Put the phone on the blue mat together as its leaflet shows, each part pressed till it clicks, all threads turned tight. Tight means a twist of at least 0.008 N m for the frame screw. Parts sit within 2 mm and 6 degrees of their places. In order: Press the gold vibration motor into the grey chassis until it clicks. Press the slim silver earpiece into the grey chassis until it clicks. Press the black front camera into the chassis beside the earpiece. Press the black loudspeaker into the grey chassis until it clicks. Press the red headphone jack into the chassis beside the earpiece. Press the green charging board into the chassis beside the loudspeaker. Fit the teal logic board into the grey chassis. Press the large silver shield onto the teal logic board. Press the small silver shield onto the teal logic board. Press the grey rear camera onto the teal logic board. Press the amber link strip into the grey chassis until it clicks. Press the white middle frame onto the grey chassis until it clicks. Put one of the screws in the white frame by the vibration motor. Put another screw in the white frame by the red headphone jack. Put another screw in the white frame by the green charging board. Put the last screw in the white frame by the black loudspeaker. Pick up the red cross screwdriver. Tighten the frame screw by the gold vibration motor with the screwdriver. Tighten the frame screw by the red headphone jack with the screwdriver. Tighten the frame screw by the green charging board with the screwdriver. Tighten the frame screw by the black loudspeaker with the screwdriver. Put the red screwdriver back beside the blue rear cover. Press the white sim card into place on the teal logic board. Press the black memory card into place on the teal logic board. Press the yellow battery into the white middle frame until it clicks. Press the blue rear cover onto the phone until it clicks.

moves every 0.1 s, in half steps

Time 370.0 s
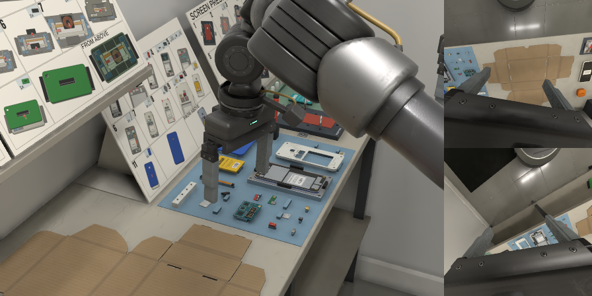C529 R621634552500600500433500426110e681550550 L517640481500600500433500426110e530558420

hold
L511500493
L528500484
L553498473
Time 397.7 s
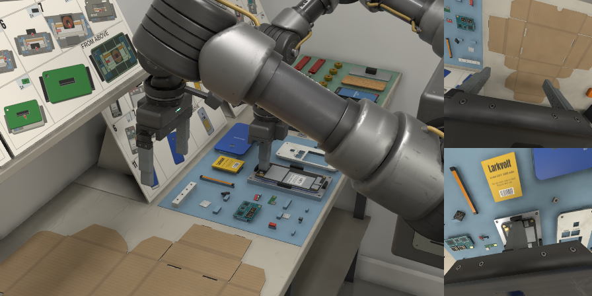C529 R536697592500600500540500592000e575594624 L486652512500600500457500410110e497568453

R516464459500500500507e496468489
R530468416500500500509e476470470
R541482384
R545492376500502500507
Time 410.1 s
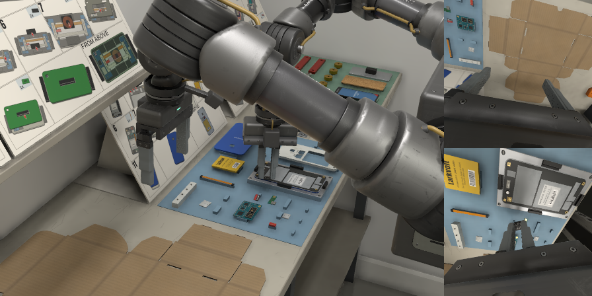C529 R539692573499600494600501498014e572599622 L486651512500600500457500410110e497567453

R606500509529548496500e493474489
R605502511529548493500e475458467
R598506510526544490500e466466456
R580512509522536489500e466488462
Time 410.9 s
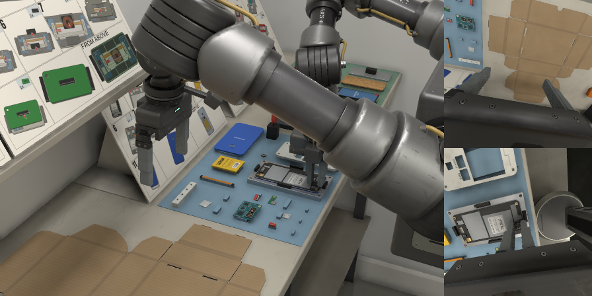C529 R564696576507599516592500460014e565595615 L486652512500600500457500410110e497567453

hold
hold
R498500499
hold
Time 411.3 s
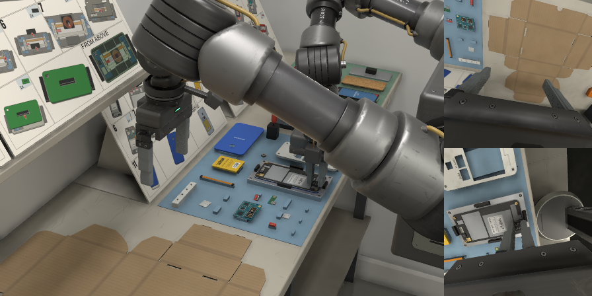C529 R564696575507599516592500460014e565595615 L486652512500600500457500410110e497567453

R498500499
R498500499
hold
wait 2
R503502500
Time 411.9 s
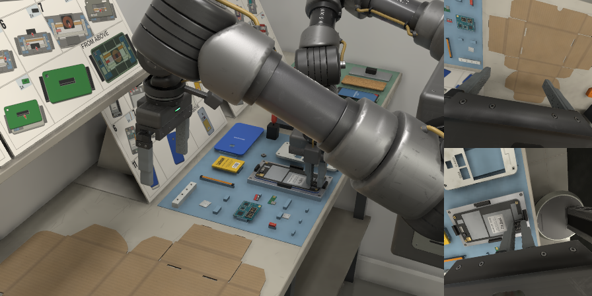C529 R563696575507599516592500460014e565595615 L486652512500600500457500410110e497567453

hold
R503502500
R501502498
R500504500
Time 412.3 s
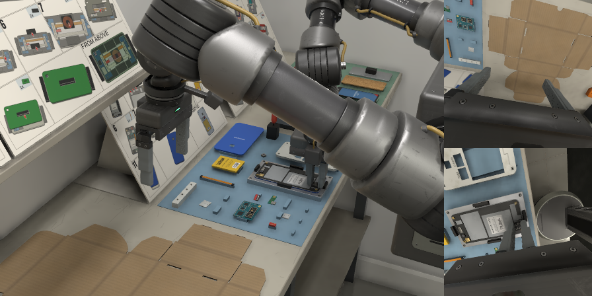C529 R564697575507599516592500460014e565596615 L486652512500600500457500410110e497567453

R500504500
hold
R500500500500500500510
R500500500500500500507
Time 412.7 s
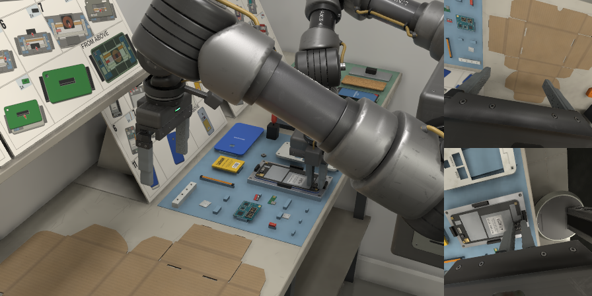C529 R564697575507599516592500460014e565596615 L486652512500600500457500410110e497567453

hold
hold
hold
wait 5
R503498500
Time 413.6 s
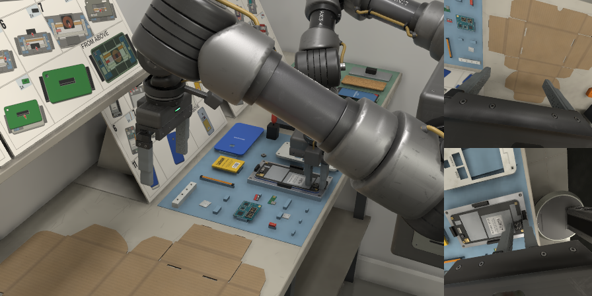C529 R564698575507599516592500460021e565596615 L486652512500600500457500410110e497567453

hold
hold
hold
R500496500
R500492500
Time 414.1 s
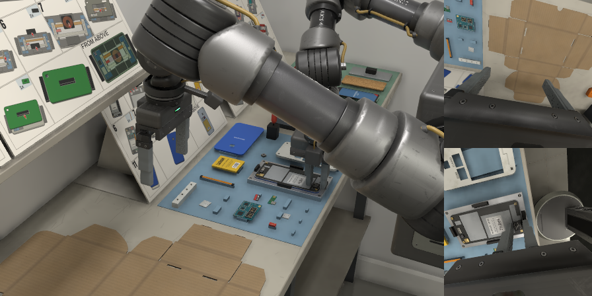C529 R564697575507599516592500460021e565596615 L486652512500600500457500410110e497567453

R500494500492500504500
R500498500484500507500
R502500501478500511500
R500500500478500511500
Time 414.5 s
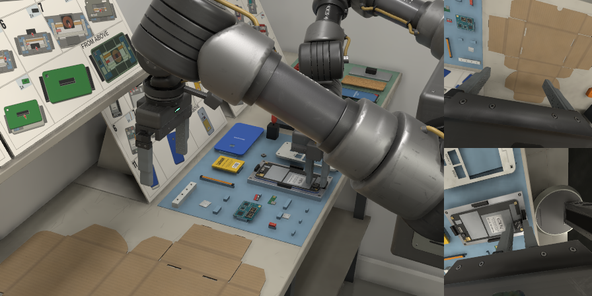C529 R564696575503600506592500460021e572597622 L486652512500600500457500410110e497567453

R498500499486500507500
hold
hold
R500500500500500500479
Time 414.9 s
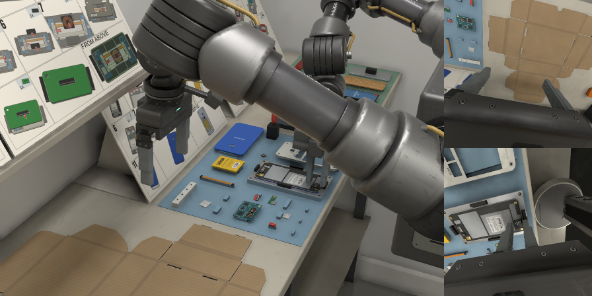C529 R564696575500600500592500460021e577598626 L486652512500600500457500410110e497567453

R502500501
hold
hold
hold
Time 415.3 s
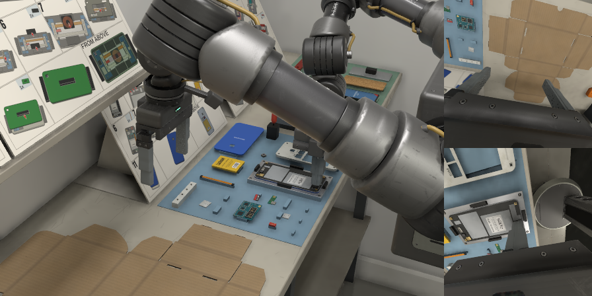C529 R564696575500600500592500460000e577598627 L486652512500600500457500410110e497567453

R498504499
R500508500
R502510501498500499500
R502510501
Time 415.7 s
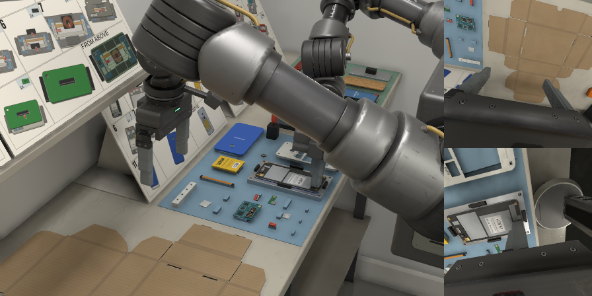C529 R564698575500600500592500460000e577599627 L486652512500600500457500410110e497567453

R500510500
R500514500 L500500500
hold
hold
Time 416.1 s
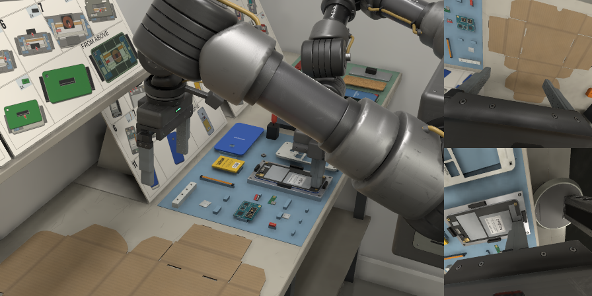C529 R564698575500600500592500460000e577600627 L487651512500600500457500410110e497567453

hold
R502496501
R500478497500496500500
R487468479500474500500
R473468457500448500510e461468460
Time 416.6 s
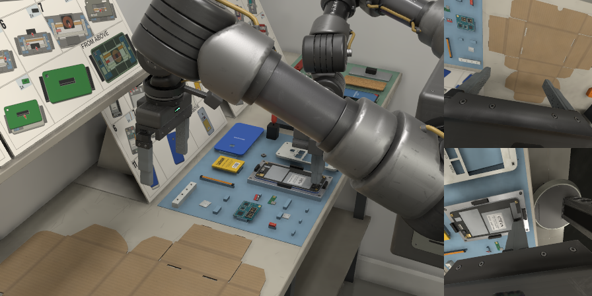C529 R563694574500600500594500467000e576597626 L486652512500600500457500410110e497567453

R462480443500430500507e446478446
R458492437500422500509e443490440
R457500436500420500500
R457500439500420500506
